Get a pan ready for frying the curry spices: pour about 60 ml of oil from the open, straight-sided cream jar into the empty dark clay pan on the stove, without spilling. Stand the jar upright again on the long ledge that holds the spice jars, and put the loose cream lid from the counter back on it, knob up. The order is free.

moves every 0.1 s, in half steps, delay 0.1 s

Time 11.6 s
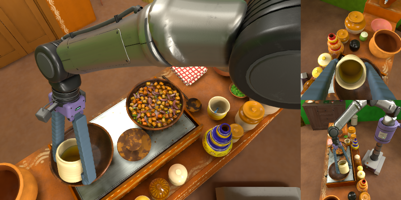C560 R420688294477590464418501557110e537546294

R445506498475508523500
R454506499475508523500
R464502502477508519500
R477498503483506513500
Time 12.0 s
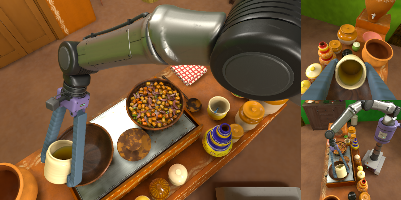C560 R408692293461577450421500561110e536557303

R490494501487504511500
R496490500489502510500
R500490500489502510500
R502488501490500508500
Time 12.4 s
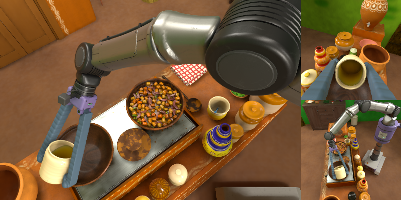C560 R405692293454568443422500563110e536563309

R503488499491500507500
R503488499493500505500
hold
hold
